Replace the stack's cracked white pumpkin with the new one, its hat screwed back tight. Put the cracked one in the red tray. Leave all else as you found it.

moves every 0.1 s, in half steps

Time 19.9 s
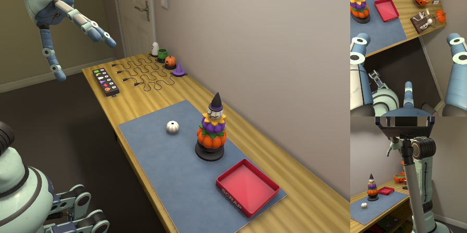C542 R451551356560573468468485406142t500418647i571541647m429541647e332533369

hold
E507504
E520513
E529519
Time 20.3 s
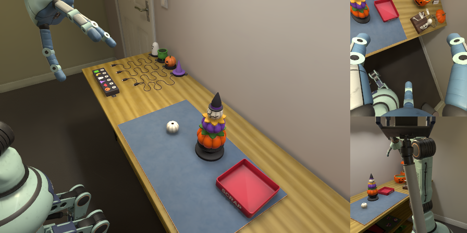C542 R451551356560573468468485406142t500418647i571541647m429541647e332533369

E526517
hold
hold
hold
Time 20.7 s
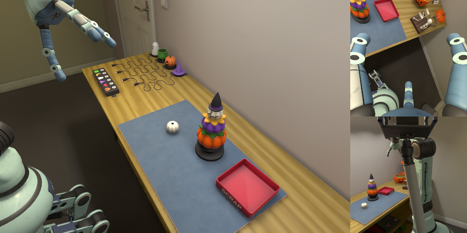C542 R451551356560573468468485406142t500418647i571541647m429541647e332533369

hold
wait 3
B501498498
B503493495
B506486490
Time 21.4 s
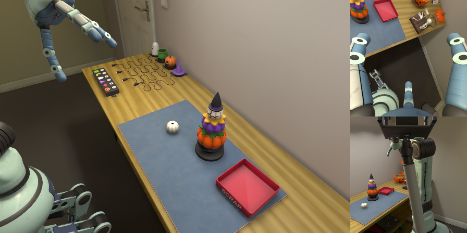C542 R453551355560573467467485407142t500418647i571541647m429541647e333533369

B508480486
B510476483
B512472480
B513468477
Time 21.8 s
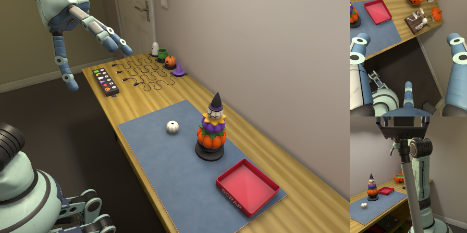C542 R463551344558573464462485409142t500418647i571541647m429541647e343533365

B514466476
B514465475
B514465475
B514467475
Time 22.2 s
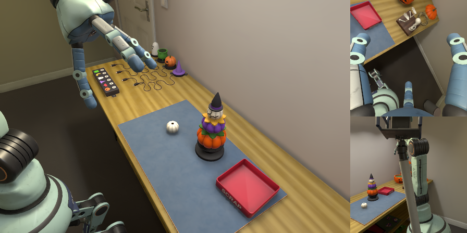C542 R477551328555574460455485412142t500418647i571541647m429541647e358533359

B513469477
B512472479
B510476483
B508481487
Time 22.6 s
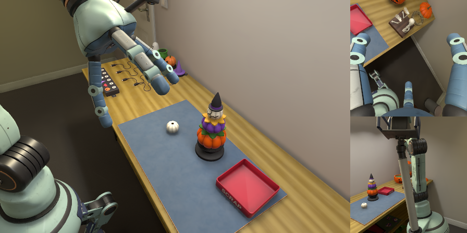C542 R486551316552574457450485415142t500418647i571541647m429541647e371533353

B505487491
B503493494
hold
hold
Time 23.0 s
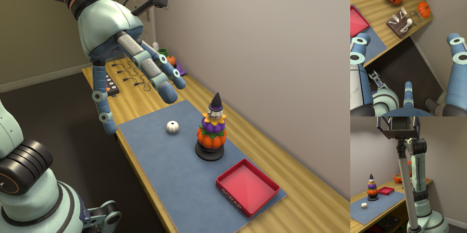C542 R488551313551574456448485416142t500418647i571541647m429541647e374533351

hold
hold
hold
R500496500
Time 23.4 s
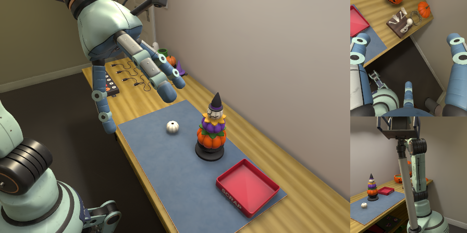C542 R488551313551573456448485416142t500418647i571541647m429541647e374533351

R500486500e499486498
R500472500e498470497
R500458500e499460496
R500448500e504460495
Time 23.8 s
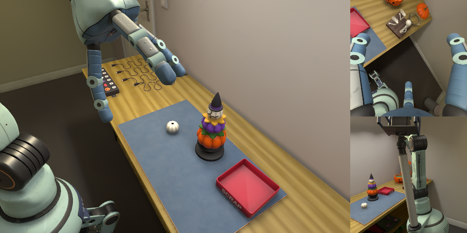C542 R488544313551573456448485416142t500418647i571541647m429541647e374528351

R500450500e505460496
R500460500e500462497
R502460499e500460497
R502460499e500460497
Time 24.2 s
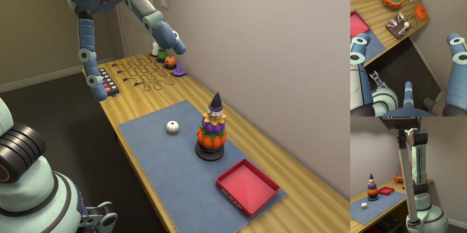C542 R488534313551573456448485416142t500418647i571541647m429541647e375519350

R501460502e499460496
R501464502e498460497
R500476500e494460495
hold
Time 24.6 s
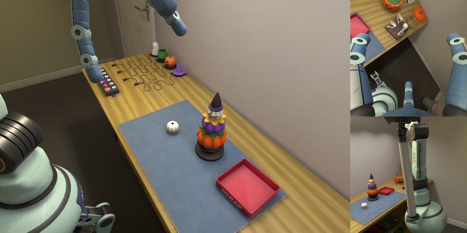C542 R488527313551573456448485416142t500418647i571541647m429541647e374510349

R500500500
hold
hold
hold
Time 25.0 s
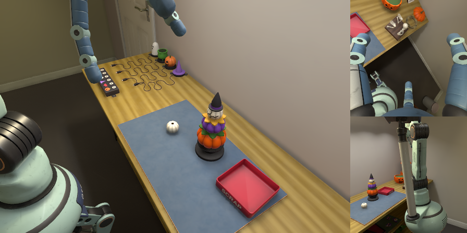C542 R488527313551573456448485416142t500418647i571541647m429541647e374510349

R507504510503500500500t500507500i494497500m506497500
R510510520506498501500t500512500i490494500m510494500
R518520534508496504500t500511500i490494500m510494500
R526528548512494506500t500509499i491495499m509495499
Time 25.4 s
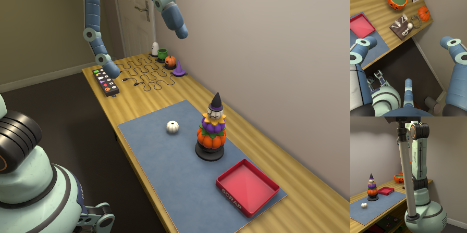C542 R491531319551577460450488414123t500430647i560535647m440535647e376509347

R537536565518494507500t500506500i491495500m509495500
R543544576520496510500t500505500i490495500m510495500
R545548579521498511500t500505500i490494500m510494500
R544548577518498511500t500507500i490494500m510494500
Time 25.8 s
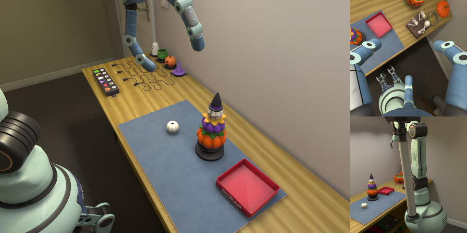C542 R500541336545585473453497412100t500438647i548528647m452528647e386508344

R541548574517500512500t500508500i490494500m510494500
R540548573517502512500t500508500i490494500m510494500
R542548571517504512500t500508500i490494500m510494500
R540548570515506513500t500509500i490494500m510494500
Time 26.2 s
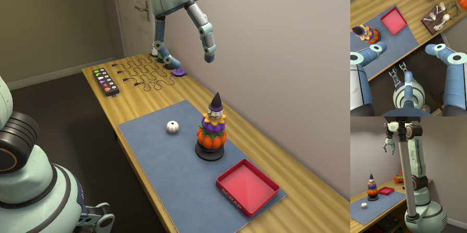C542 R508552352536592482450502413074t500448647i536521647m464521647e400508344

R538548567514506512500t500508500i489494500m511494500
R536548563513508510500t500511500i495497500m505497500
R536548563511510512500t500512500i495497500m505497500
R534546562511510512500t500512500i497498500m503498500
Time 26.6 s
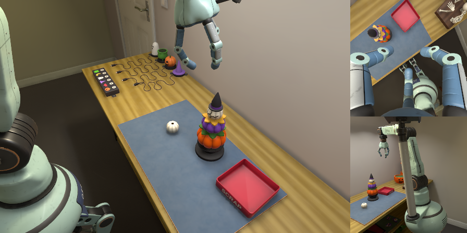C542 R516562366526596488444505417053t500462647i528516647m472516647e415511348

R533548560511510512500t500503499i495497498m505497498
R532548559510512513500t500513496i481489493m519489493
R531548554508514511500t500505499i495497499m505497499
R531550554508514511500t500513497i488493495m512493495
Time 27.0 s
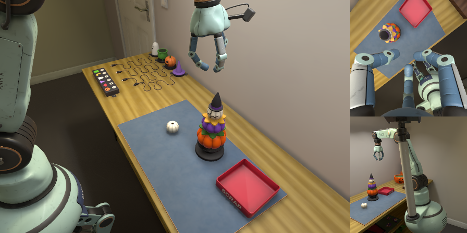C542 R523573379516598492436504424029t500472645i517510644m483510644e429517354

R529548551507514510500t500498502i510506503m490506503
R529550551507516510500
R526548548507516510500
R527548545507516510500
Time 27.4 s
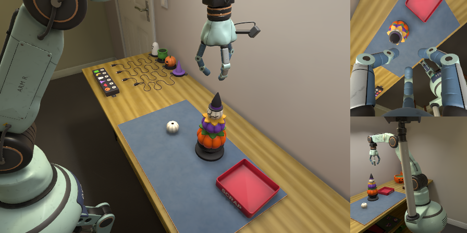C542 R528584390507600496427502432043t500471646i525515646m475515646e442525360

R525548543507516510500
R523546540506516508500
R517540532505514506500
R513530523504510505500
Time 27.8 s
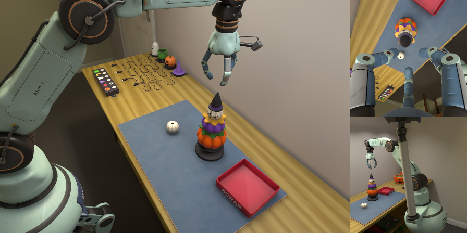C542 R533593398501600499419500441044t500470647i526515646m474515646e452534365

R508518514502506503500
R504510509
hold
hold
hold
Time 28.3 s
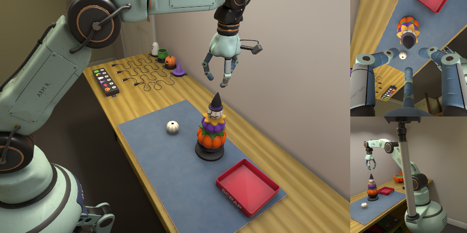C542 R533595400500600500418500442044t500470647i526515646m474515646e454537366

E508505
E531520
E564542
E596563
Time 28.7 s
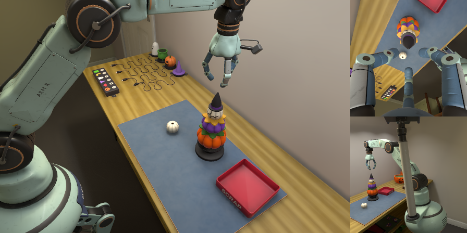C542 R533595400500600500418500442044t500470647i526515646m474515646e454537366

E616576
E621578
E607569
E577550
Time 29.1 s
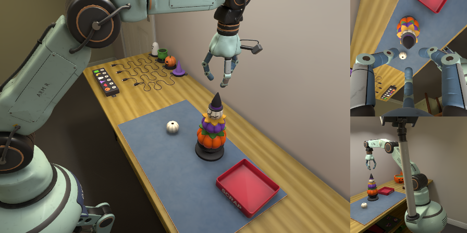C542 R533595400500600500418500442044t500470647i526515646m474515646e454537366

hold
hold
hold
hold
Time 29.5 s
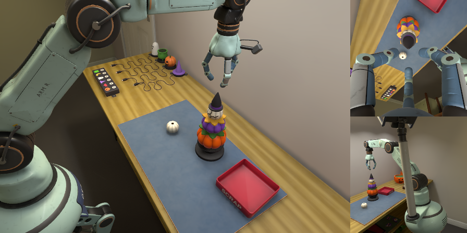C542 R533595400500600500418500442044t500470647i526515646m474515646e454537366

hold
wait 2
R500516500
R500534502
R500550502
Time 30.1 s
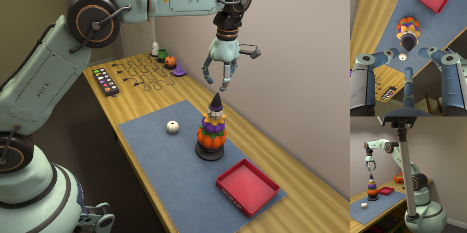C542 R533600400500600500418500442044t500470647i526515646m474515646e454537366

R500560502
R500564502
R500558502
R500546502
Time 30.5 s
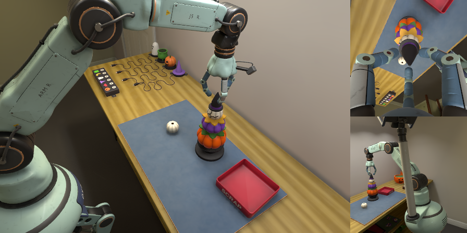C542 R533613401500600499418499442044t500470647i526515646m474515646e455538366

R500534500
R500526500
R500522500
R500512500
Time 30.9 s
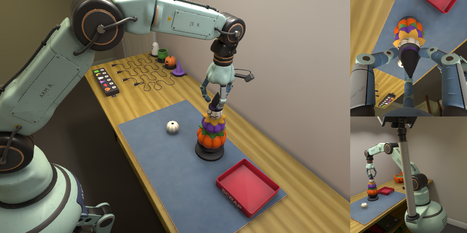C542 R533619401500600500418499442044t500470647i526515646m474515646e455539367

hold
hold
R500502498t500505500i497498500m503498500
R500506498
Rt500505500i496498500m504498500
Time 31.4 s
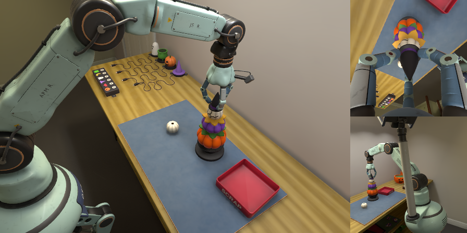C542 R533620400500600500418500442038t500475647i524514646m476514646e455539367

Rt500505500i497498500m504498500
Rt500505500i497498500
Rt500501500i499499500m499500500
R500504500t500508497i490494496m510494496
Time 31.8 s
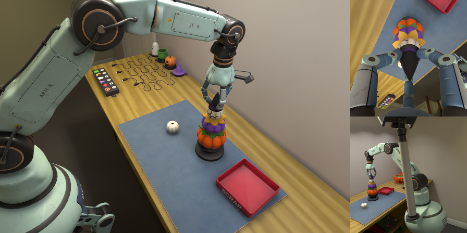C542 R533620400500600500418500442034t500477647i522513647m477513647e455539367

R500508500t500517492i479488489m521487489
R500512500t500517491i479488488m522487488
R500514500500496500500t500517491i478488488m523487487
R500512500500474500500t500519490i476487486m525485485
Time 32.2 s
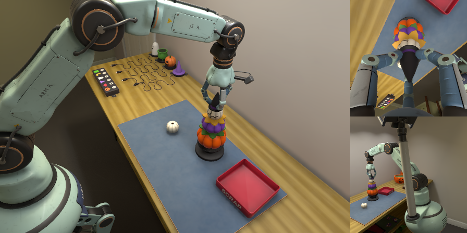C542 R533620400500600500421500439030t500479645i520511645m479512645e456539367

R500512500500446502500t500521489i474486485m527484484
R500512500500422502500
R500512500500414500500
R500512500500442500500m527485484
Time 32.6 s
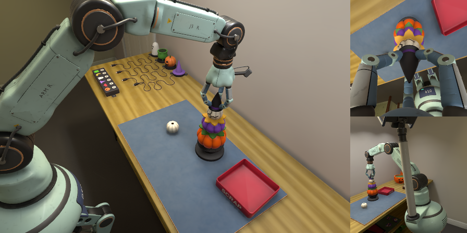C542 R533620401500600500463501407029t500479645i520511645m479512645e456539367

hold
hold
R500512498498498500500
hold
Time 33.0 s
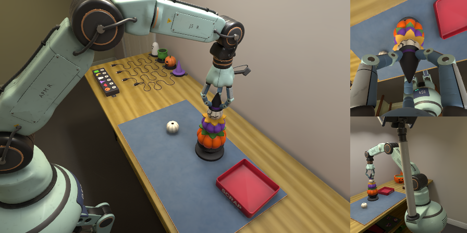C542 R533620401501600500468500405029t500479645i520511645m479512645e455539367

hold
R502512500500456502500
R502512502500410502500
R502510502498394500500
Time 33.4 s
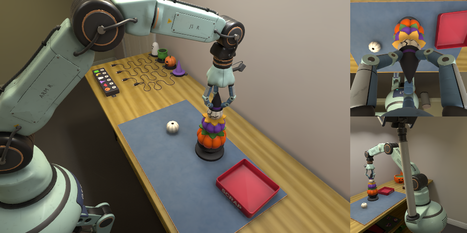C542 R533620401500600500510500400029t500480645i519512645m479512645e456539367

R502508500498394500500
R502506500500392500500
R502506500500394500500
R502504500500394500500
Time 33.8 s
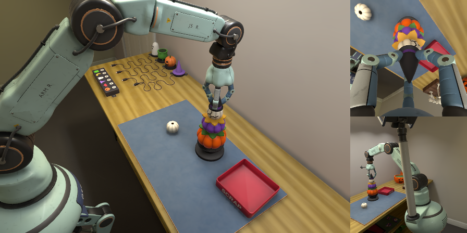C542 R533620401500600500579500438029t500479645i519511645m478512645e455539367

R502502500500392500500
R502502500498394500500
R502500500498394500500
R502500498500392500500i475487485m529486483
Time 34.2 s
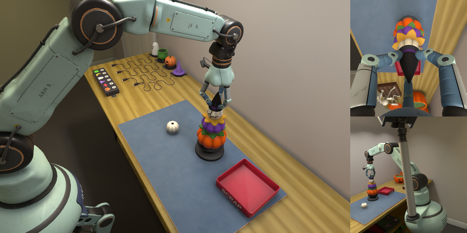C542 R533620401500600500599500514029t500479645i519511645m478511645e455538367

R502498498500392500500
R502498498500394500500
R502498498500392500500
R502498498500392500500
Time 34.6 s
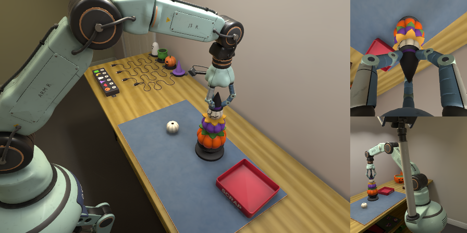C542 R532620400500600500559500581029t500479645i520511645m479512645e455538366

R504498498500394500500
R504498498500394500500
R504498500500394500500
R504498500500394500500
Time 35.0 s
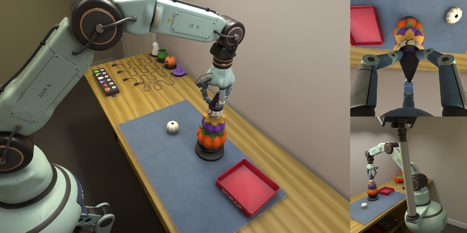C542 R533620400499600500483500598029t500479645i520511645m479512645e455538366

R504498500500394498500
R504498500500392498500
R504498500498392500500
R504498502498392500500
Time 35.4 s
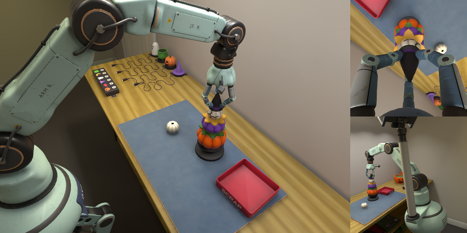C542 R533620400500600500416500555029t500480645i520512645m479513645e455539366

R504498502500394500500
R504498502500396500500
R502498502500402500500
R502498502500438500500
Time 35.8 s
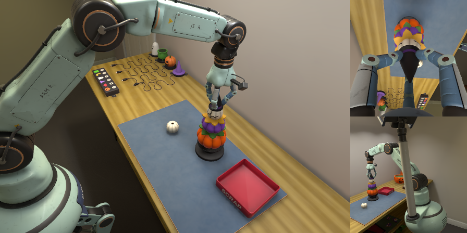C542 R534620400499600500401499484029t500480645i520512645m479513645e456539367

hold
R502498500500496498500
R502500500500500498500
Rt499520490i473487484m527483483
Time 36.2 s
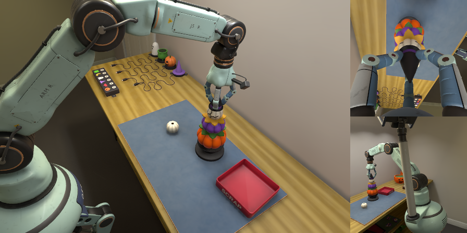C542 R534620400500600500402500480029t500480645i520512645m479513645e456539367

R500498500t500515493i479490489m521487488
Rt500505498i493496497m508495497
R498496502500502500500t500499500i501500500m500501500
R496496502t500497500i503501500m498502500
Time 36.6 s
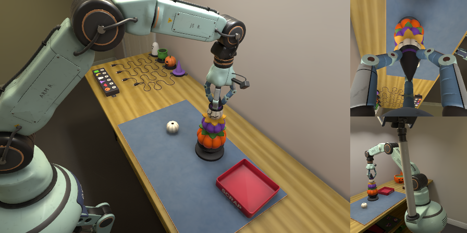C542 R534620400500600500402500481033t500478646i522512646m478513646e456539367

R498498502500510500500t500497500i502502500m497502500
R498500502500548500500i501502500
R498500500500588500500m500500499
R500500500500606500500m501500500
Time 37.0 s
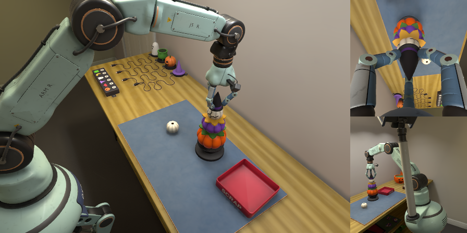C542 R533619400500600500403500526038t500475646i524514646m476515645e455538367

R500500500500610500500t500500499
R500500500500610500500
R500500498500610500500i500499500
R500500498500610500500
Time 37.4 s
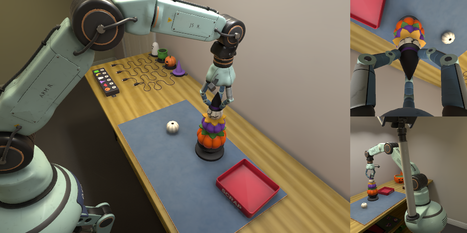C542 R533620400500600500455500589038t500475645i524514646m477515646e455539367

R498500500500610500500
R498500500500610498500t500501500
R500500500500610498500
R500500502502608500500
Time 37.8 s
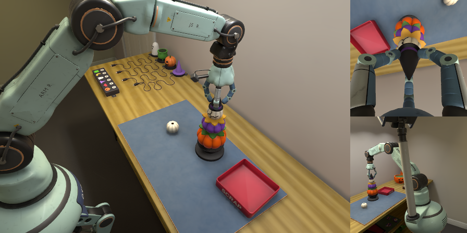C542 R533620400500600500535500594038t500474645i524514646m477515646e455538367

R500500502502610500500
R500500500500612500500t500502499
R500500502500610500500
R500500502502608500500t500503499
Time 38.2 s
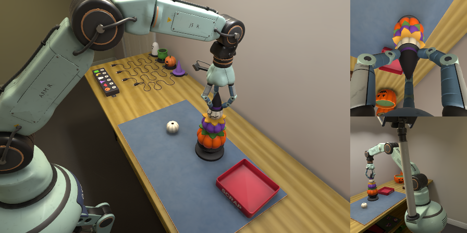C542 R533620400500600500593500536038t500474645i524513646m477515646e455539367

R500500502502610498500
R502500500500610500500
R502500500500612500500
R502500500500610500500t500503499
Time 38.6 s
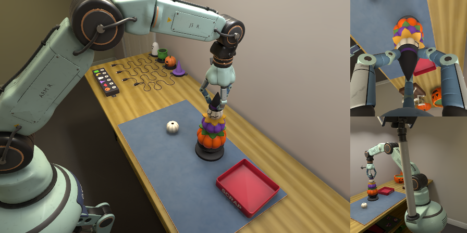C542 R533620400500600500589500454038t500475645i524513646m477515646e455539367

R500500500500610500500
R500500500500608498500
R502500500500608498500t500503499
R502500498502610500500
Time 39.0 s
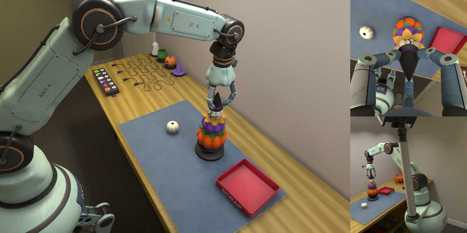C542 R533620401500600500527500404037t500475645i524513646m477515646e455539367

R500500498502610500500
R500498498500612500500
R500498500500610500500
R500500500500608500500
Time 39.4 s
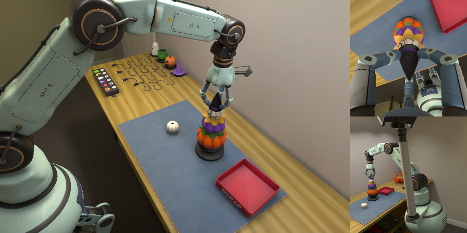C542 R533620401500600500446500416037t500476645i524513646m477515646e455539367

R500500500500602500500
R500500498500564500500
R500500498500524500500
hold
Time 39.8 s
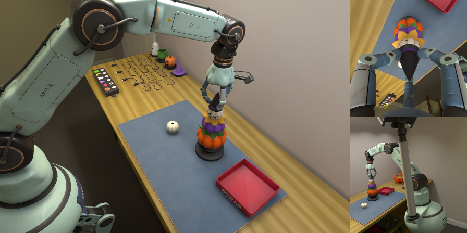C542 R533620400500600500418500443037t500476645i524513646m477515646e455539367

hold
R500498500500498500500t500498501i497499501m502498501
Rt500497502
Rt500497501i497498500m503497500
